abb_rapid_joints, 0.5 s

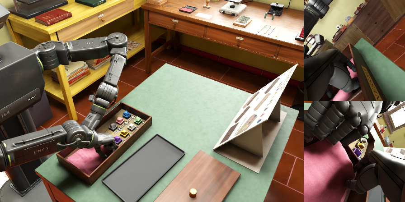R joints 97 20 -104 94 93 -37 -20, 517 73 848, 26 1 -97, 2 100 1, 10, tips 13 23 104, 13 55 105, 6 36 59, -9 34 55, -18 33 49. L joints 91 58 -102 123 113 -36 -45, 406 76 848, 9 -22 -97, 3 97 -22, 10, tips 13 -23 104, 13 -56 105, 5 -36 61, -9 -34 53, -18 -33 47. Torso joints 592. Base. Camera 1009 -347 1630, -44 63 -64, 82 57 0
T_ROB_R: MoveAbsJ [97.1,20.2,-104.5,94.3,93.3,-37.4,-20.0], vmax, fine, tool0;
T_ROB_R: g_MoveTo 10.2;
T_ROB_R: Set_thumb [12.9,23.0,104.1];
T_ROB_R: Set_index [13.1,55.3,105.1];
T_ROB_R: Set_middle [5.6,36.3,58.9];
T_ROB_R: Set_ring [-8.7,33.7,54.8];
T_ROB_R: Set_little [-17.7,33.2,49.0];
T_ROB_L: MoveAbsJ [91.5,58.3,-102.0,122.8,113.0,-35.8,-44.5], vmax, fine, tool0;
T_ROB_L: g_MoveTo 10.5;
T_ROB_L: Set_thumb [12.6,-23.4,104.1];
T_ROB_L: Set_index [12.7,-56.5,104.8];
T_ROB_L: Set_middle [5.5,-36.4,61.0];
T_ROB_L: Set_ring [-8.6,-34.5,53.0];
T_ROB_L: Set_little [-18.4,-33.4,47.2];
Set_torso [592.0];
Set_base [0.0,0.0,0.0];

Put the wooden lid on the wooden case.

T_ROB_R: MoveAbsJ [103.3,22.4,-101.0,96.4,97.6,-42.4,-15.5], vmax, fine, tool0;
T_ROB_R: g_MoveTo 25.2;
T_ROB_R: Set_thumb [13.0,13.2,104.1];
T_ROB_R: Set_index [13.2,66.1,105.1];
T_ROB_R: Set_middle [5.6,36.1,62.6];
T_ROB_R: Set_ring [-8.8,33.8,55.2];
T_ROB_R: Set_little [-17.4,33.2,49.1];
T_ROB_L: MoveAbsJ [97.2,62.2,-96.9,124.0,118.4,-44.1,-42.0], vmax, fine, tool0;
T_ROB_L: g_MoveTo 11.2;
T_ROB_L: Set_thumb [12.4,-23.3,104.1];
T_ROB_L: Set_index [12.7,-55.5,104.8];
T_ROB_L: Set_middle [5.5,-36.0,62.1];
T_ROB_L: Set_ring [-8.2,-34.2,54.3];
T_ROB_L: Set_little [-17.5,-33.4,49.2];
Set_torso [595.0];
